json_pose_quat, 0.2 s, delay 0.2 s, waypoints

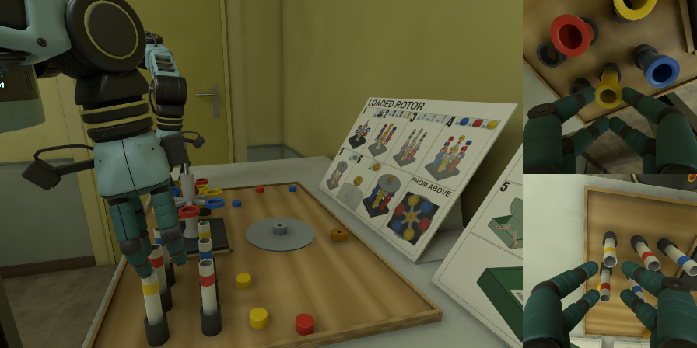R 393 -324 129, 14 2 -99, -13 99 0, 24, tips 19 -20 131, 19 20 131, -19 20 131, -19 -20 131. L 361 108 82, -12 7 -99, -49 -87 0, 23, tips 19 18 131, 19 -22 131, -19 -7 128, -19 6 128. Base. Camera 449 -638 301, 19 94 -28, 98 -21 -3
{"right": {"position": [0.393, -0.324, 0.129], "rotation": [0.069, -0.067, 0.995, 0.006], "gripper": 0.024, "thumb": [0.019, -0.020, 0.131], "index": [0.019, 0.020, 0.131], "middle": [-0.019, 0.020, 0.131], "ring": [-0.019, -0.020, 0.131]}, "left": {"position": [0.361, 0.108, 0.082], "rotation": [0.018, -0.965, 0.251, 0.069], "gripper": 0.023, "thumb": [0.019, 0.018, 0.131], "index": [0.019, -0.022, 0.131], "middle": [-0.019, -0.007, 0.128], "ring": [-0.019, 0.006, 0.128]}, "base": [0.000, 0.000, 0.000]}

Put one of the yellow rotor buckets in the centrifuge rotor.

{"right": {"rotation": [0.065, -0.065, 0.996, 0.005], "gripper": 0.023, "index": [0.019, 0.020, 0.132], "middle": [-0.019, 0.020, 0.132], "ring": [-0.019, -0.020, 0.132]}, "left": {"position": [0.361, 0.105, 0.132], "rotation": [0.017, -0.967, 0.247, 0.067], "gripper": 0.008, "thumb": [0.019, 0.003, 0.126], "index": [0.019, 0.001, 0.122], "middle": [-0.019, 0.003, 0.123], "ring": [-0.019, -0.004, 0.122]}}
